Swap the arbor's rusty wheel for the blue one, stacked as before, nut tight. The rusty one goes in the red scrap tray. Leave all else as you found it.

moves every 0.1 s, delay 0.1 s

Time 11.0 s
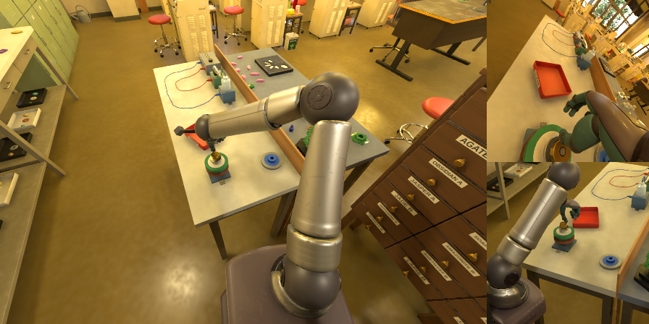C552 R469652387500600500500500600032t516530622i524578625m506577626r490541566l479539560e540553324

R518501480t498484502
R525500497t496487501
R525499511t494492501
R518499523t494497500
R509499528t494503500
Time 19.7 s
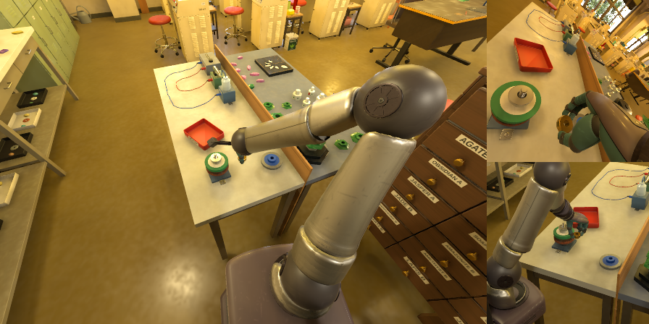C552 R501654373500600500507500600027t515525624i523567625m506567626r490543556l478541551e553541305

R512555497500502500500e506532543
R506548498e505533541
R502539498500501500500
R501527498
R501517499
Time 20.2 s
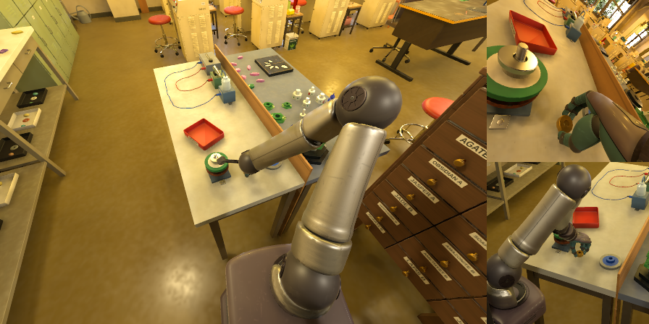C552 R505675372500600500509500600027t515525624i524567625m506567626r490543556l478541551e556553321

R501509499
R500504500
hold
hold
hold
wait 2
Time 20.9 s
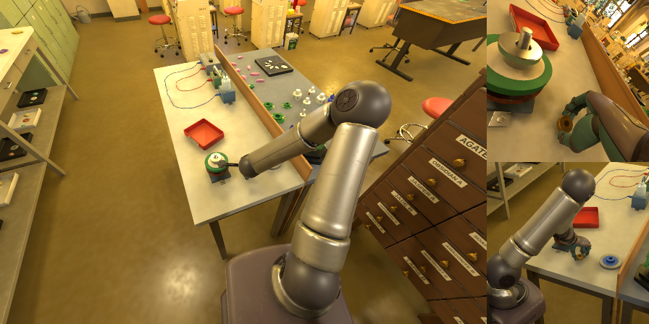C552 R505679372500600500509500600027t515525624i523567625m506567626r490543556l478541551e556557325

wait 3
Rt500509498i500496499m500495498
Rt500499500i500499500m500499500
Rt500498500i500502500m500502500
R500500499t500497500i500505500m500504500
Rt500494500i500508500m500509500r500499502l500499501
Rr500499504l500498505
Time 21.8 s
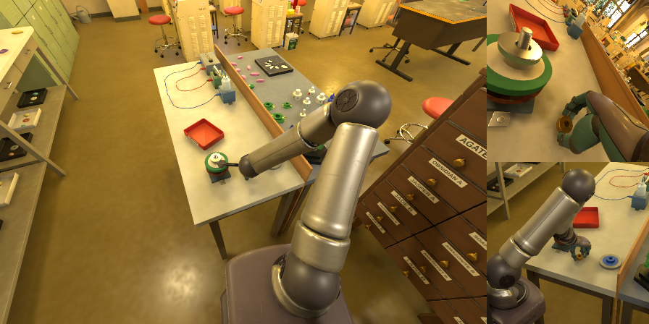C552 R505679372500600500509500600034t514521624i524571625m506570626r490543556l478541551e556557325

Rt501497500i500503500
Rt501500500m500501499r500499506
R501496500t500493500i500508500m500507499l501500502
R501489500t500493500r500499505l501500502
R500477500r500500502
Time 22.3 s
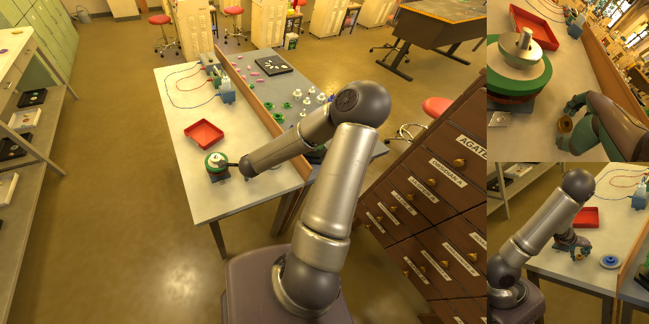C552 R505679372500600500509500600050t515514625i524579626m506580625r490541564l478539556e556557325

R499464499r500500502l500500502
R495450499500498500500
R491441500500497500500l500500502
R481437502500497500500e491468455
R471440504500497500500e491478466
